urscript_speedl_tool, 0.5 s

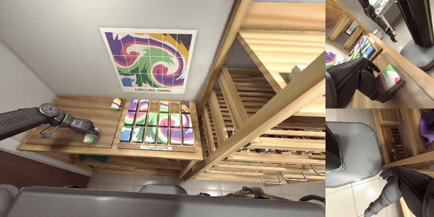R 218 976 -54, 32 80 -51, -43 60 68, 81, tips 13 -10 103, 18 89 104, 3 90 105, -11 90 102, -24 88 86. L -382 586 271, 0 100 7, -100 0 8, 40, tips 12 -4 105, 12 -75 106, 5 -36 62, -8 -34 55, -18 -33 50. Base. Camera 1488, 0 80 60, 100 0 0

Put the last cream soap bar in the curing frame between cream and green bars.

speedl(in_tool([0.000, 0.000, 0.000, 0.00, 0.00, 0.00]), a=5) # right
rq_move(0) # right
set_thumb([0.000, 0.000, 0.000]) # right
set_index([0.000, 0.000, 0.000]) # right
set_middle([0.000, 0.000, 0.000]) # right
set_ring([0.000, 0.000, 0.000]) # right
set_little([0.000, 0.000, 0.000]) # right
speedl(in_tool([0.001, 0.000, 0.009, 0.01, 0.01, 0.00]), a=5) # left
rq_move(130) # left
set_thumb([0.000, 0.000, 0.000]) # left
set_index([0.000, 0.000, 0.000]) # left
set_middle([0.000, 0.000, 0.000]) # left
set_ring([0.000, 0.000, 0.000]) # left
set_little([0.000, 0.000, 0.000]) # left
set_base([0.000, 0.000, 0.000])
